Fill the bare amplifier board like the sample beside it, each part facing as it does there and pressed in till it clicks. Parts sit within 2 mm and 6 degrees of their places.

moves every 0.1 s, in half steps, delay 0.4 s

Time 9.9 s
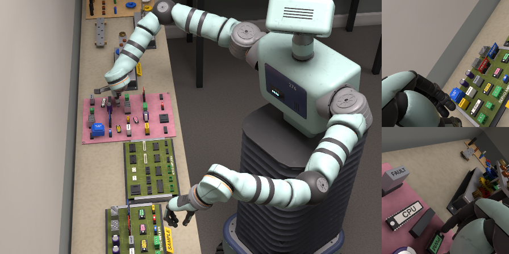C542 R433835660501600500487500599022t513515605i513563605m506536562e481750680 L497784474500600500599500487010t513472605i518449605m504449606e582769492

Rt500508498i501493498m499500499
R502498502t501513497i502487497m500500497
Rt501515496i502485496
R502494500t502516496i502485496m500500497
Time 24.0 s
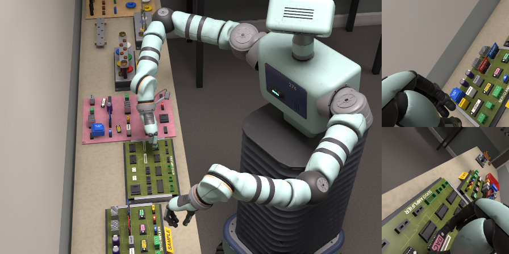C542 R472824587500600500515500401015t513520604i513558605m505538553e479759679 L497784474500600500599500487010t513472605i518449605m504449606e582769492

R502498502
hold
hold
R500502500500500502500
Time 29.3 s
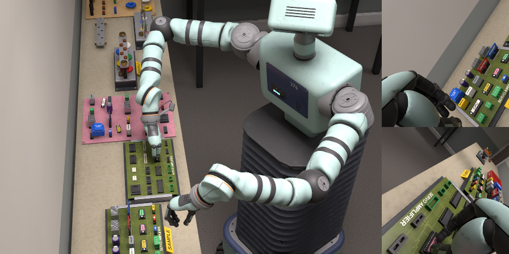C542 R474830581499600500512500401000t513530604i514547604m505537563e477764673 L497784474500600500599500487010t513472605i518449605m504449606e581769492

R499482510t500490501i499515501
R496466526t500484500i499521500
R490460553i500513499
R484470579i500505499
R477486594t500497500i500499500
R473494596i500498500
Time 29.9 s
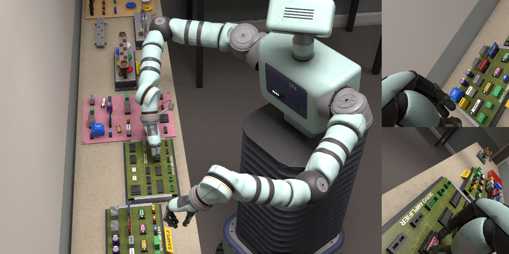C542 R473829582500600501512500401009t513525605i513556606m505537563e478763674 L496784474500600500599500487010t513472605i518449605m504449606e582770492

R474498588i500498500
R479500576t500501500
R484502559
R489502545
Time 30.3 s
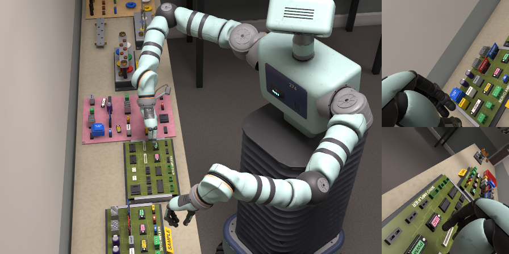C542 R470823598500600500512500401026t513513604i513567605m505537563e484756687 L497783474500600500599500487010t513472605i518449605m504449606e582769492

R494502528
hold
hold
hold
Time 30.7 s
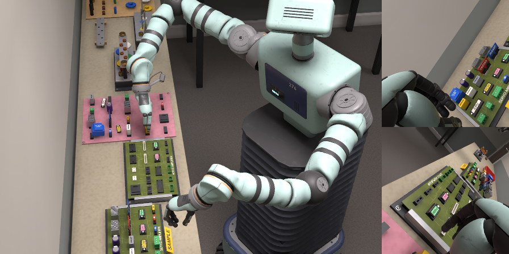C542 R464824614500600500512500401025t513513605i513565605m505537563e491751697 L497784474500600500599500487010t513472605i518449605m504449606e582769492

R502510500
R502522500
R502526500
R502524500t500503500i500498500
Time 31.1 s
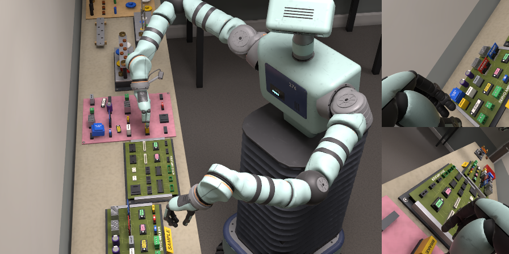C542 R463824618500600500512500401025t513513605i513565605m505537563e492750698 L497784474500600500599500487010t513472605i518449605m504449606e582769492

R502516500i500497500m500500499
R502508500t501508499i501492499m500500498
Rt500501500i500499500m500499500
R502498500t500507499i500494499m500500499
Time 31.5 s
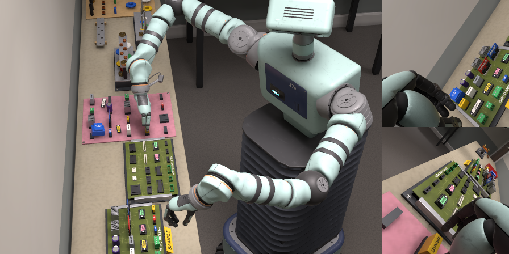C542 R463829618500600500513500401025t513513605i513565605m505537563e491752698 L497784474500600500599500487010t513472605i518449605m504449606e582769492

Rt499501500i499500500m500500501
Ri500497500
Rt500501500i500499500
Rt501508499i501494499m500500499
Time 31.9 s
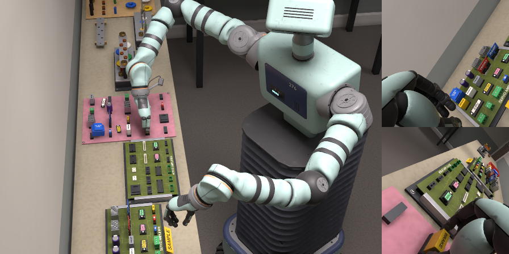C542 R463832618500600500512500401017t513519604i513560605m505537561e490754697 L497784474500600500599500487010t513472605i518449605m504449606e582769492

Rt501513497i501489497m500500497
Rt501514496i502488497
R502494500t501514496i502487497m500500497
R502484500m500500497
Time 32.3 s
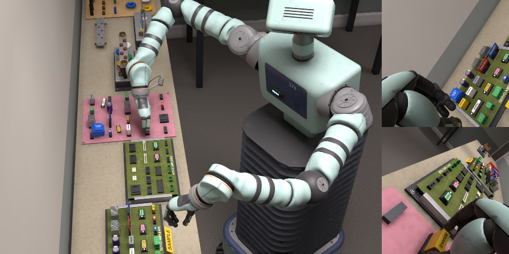C542 R463832618500600500512500401016t513519604i513559605m505536562e490754697 L497784474500600500599500487010t513472605i518449605m504449606e582769492

R504472494
R508468467t501513497m500500497e489496483
R510470439
R510476419
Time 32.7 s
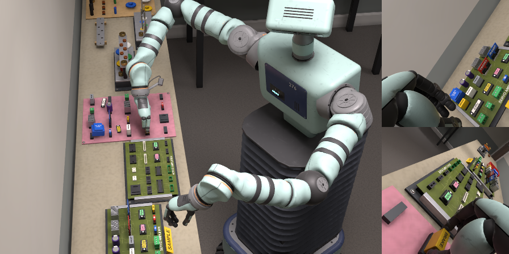C542 R463831618500600500512500401013t513521604i513558605m505536559e490754697 L497784474500600500599500487010t513472605i518449605m504449606e582769492

R511486407m500500498
R511490401
R513492401
R513492401m500501499
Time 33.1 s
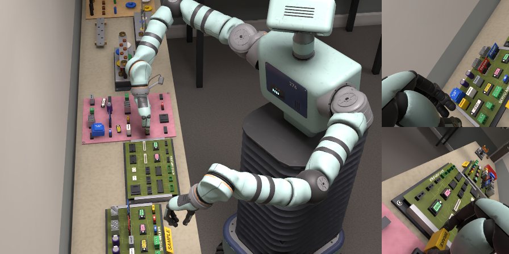C542 R464826611500600500513500401013t513521604i514558605m505537556e488753694 L497783474500600500599500487010t513472605i518449605m504449606e582769492

R513494401
R513498401e476518411
R513498403e482516409
R511498405498500500500e490518411
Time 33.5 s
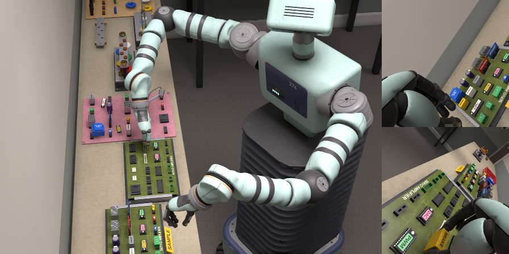C542 R466824590500600501513501401013t513521604i514558605m505537554e480759680 L496784474500600500599500487010t513472605i518449605m504449606e582769492

R511496407e496516412
R512498419e500514420
R509500435498500502500
R507502453
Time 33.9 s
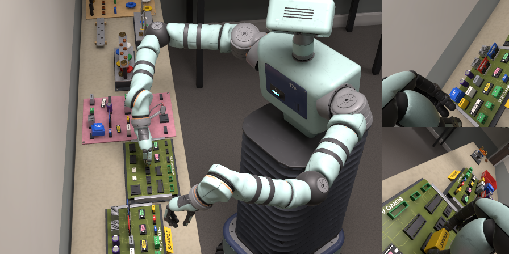C542 R468824568500600501513501401013t513521604i514558605m505537553e475763661 L497784474500600500599500487010t513472605i518449605m504449606e582770492

R506504470
R503502486
R502500498498500500500
hold
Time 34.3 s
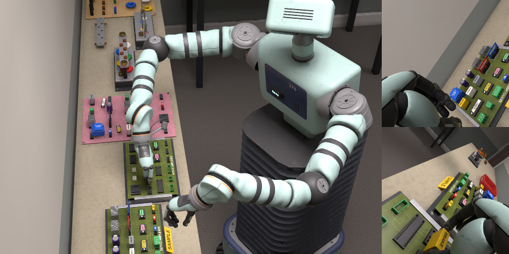C542 R470824549500600500513500401013t513521604i514558605m505537553e474765644 L497784474500600500599500487010t513472605i518449605m504449606e582770492

hold
hold
hold
hold
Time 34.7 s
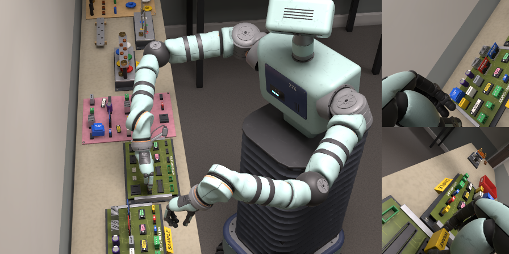C542 R470825545500600499513499401013t513521604i514558605m505537553e475767640 L497784474500600500599500487010t513472605i518449605m504449606e582770492

hold
R502498504
hold
R502496502
hold
R502500502500502500500
R500504502498504498500
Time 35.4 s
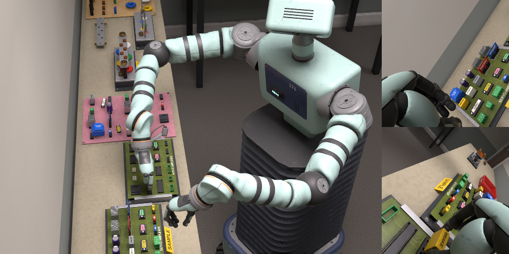C542 R470825545500600499513499401013t513521604i514558605m505537553e475767640 L497784474500600500599500487010t513472605i518449605m504449606e582770492

R500506502498504498500t502513497
R500506502
R502506502
R502504502
R502504502
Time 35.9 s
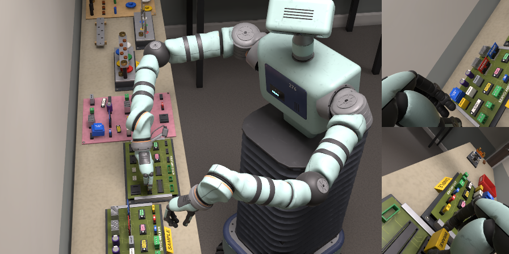C542 R470826545501600499511498401013t513521604i514558605m505537553e475767640 L497784474500600500599500487010t513472605i518449605m504449606e582770492

hold
hold
Rt502517495i501483495
Rt504528489i504473489
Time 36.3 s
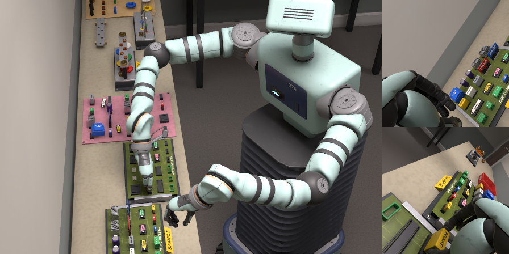C542 R470827545501600498510498401013t514521604i514558605m505537553e475768640 L497784474500600500599500487010t513472605i518449605m504449606e582770492

R500506502t505535484i506467484
R500508502
R502512502t504536483i507466483
R502516502t503535483
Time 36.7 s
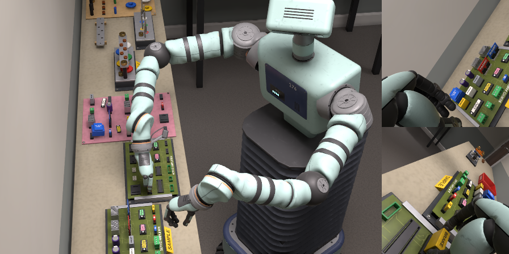C542 R470828545501600498510498401013t514521604i513557605m505537553e475768640 L497784474500600500599500487010t513472605i518449605m504449606e582770492

R502520502
R502524500
R500526500
R502528502
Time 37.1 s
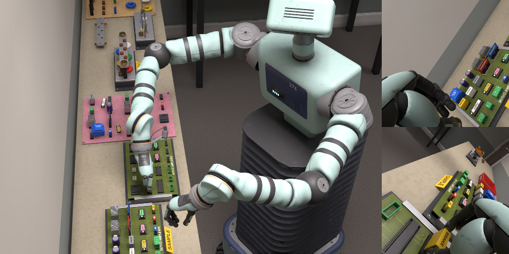C542 R470828545501600498510498401012t515522604i512557605m505537553e475769640 L497784474500600500599500487010t513472605i518449605m504449606e582769492

R502526502
hold
hold
R500508502
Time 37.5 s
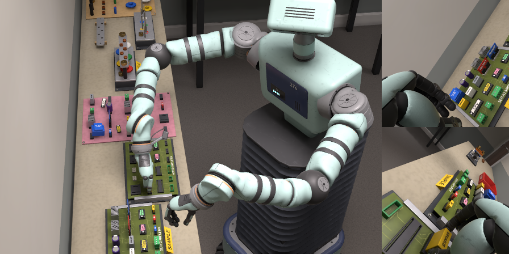C542 R470829545501600498510498401012t513522604i512557605m505537553e475770639 L497783474500600500599500487010t513472605i518449605m504449606e582769492

R500500502t503528489i505474489
R500498500t501510498i502490498
Rt500499500i500501500
R502500502
Rt500499499i500502500
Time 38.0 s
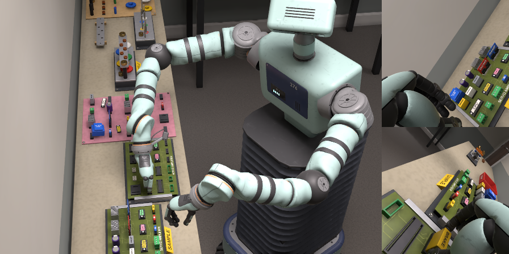C542 R470830545501600498510498401012t513522604i512557604m505537553e475770640 L497784474500600500599500487010t513472605i518449605m504449606e582770492

Rt500499500i500502500
Rt500498500i500503500
Rt500498500
R500494504t500496500i500503500m500500501
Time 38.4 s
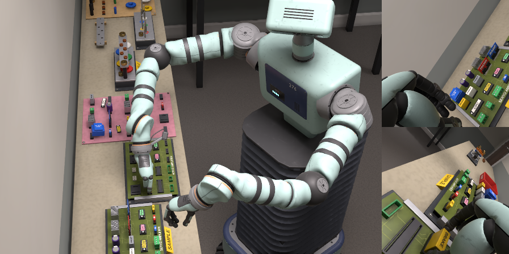C542 R470829545501600498510498401015t513520604i513558605m505537553e475770640 L497784474500600500599500487010t513472605i518449605m504449606e582770492

R499476510t500492500i500507500m500499504
R492460523m500500505
R480468554500498500500m500500505
R466486585500496500500i500502501m500500505
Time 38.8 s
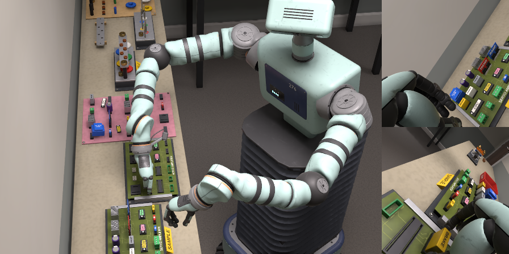C542 R470830545501600498510498401019t513517604i512561605m505537553e475770640 L497784474500600500599500487010t513472605i518449605m504449606e582770492

R461496599500494500500m500499504
R459496599
R459498597502496500500
R461498597502496500500
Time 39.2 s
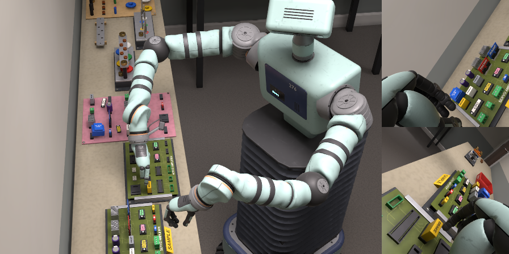C542 R466824554501600498511498401029t513510604i512568605m505537559e474766646 L497784474500600500599500487010t513472605i518449605m504449606e582769492

R461498597502496500500
R461498597502496500500
R459500597502496500500
R459502597502496502500
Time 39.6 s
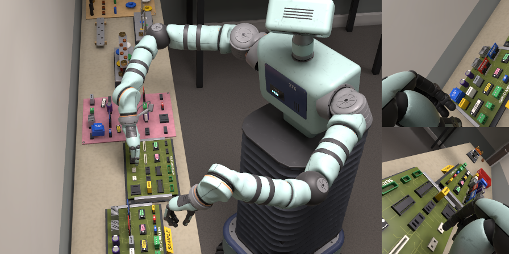C542 R457824575501600498515498401030t513510604i512569606m505536562e475765664 L497784474500600500599500487010t513472605i518449605m504449606e582770492

R461504595502496502500
R462508589502496500500
R467512578502496500500
R475516566502496500500
